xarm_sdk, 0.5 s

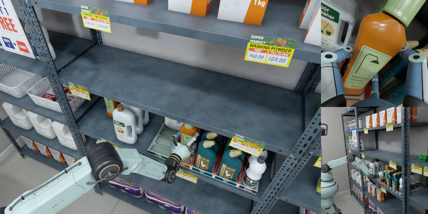R 714 -382 145, 99 -13 0, -13 -99 -1, 89, tips 0 -55 146, 42 29 146, -44 28 147. Base. Camera -35 -556 1071, 66 30 -69, 42 -91 0
arm.set_servo_cartesian([714.4, -381.6, 144.9, -85.0, -89.5, -102.6])
arm.set_gripper_position(533)
arm.move_thumb(0.0, -55.4, 146.0)
arm.move_index(41.6, 28.7, 146.0)
arm.move_middle(-43.8, 27.7, 146.7)
base.move(0.0, 0.0, 0.0)

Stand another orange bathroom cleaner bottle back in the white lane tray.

arm.set_servo_cartesian([713.8, -382.6, 143.4, -85.9, -89.4, -101.6])
arm.set_gripper_position(445)
arm.move_thumb(0.0, -22.8, 140.4)
arm.move_index(34.7, 7.4, 143.4)
arm.move_middle(-32.2, 5.9, 143.6)
base.move(-0.1, 0.0, 0.0)
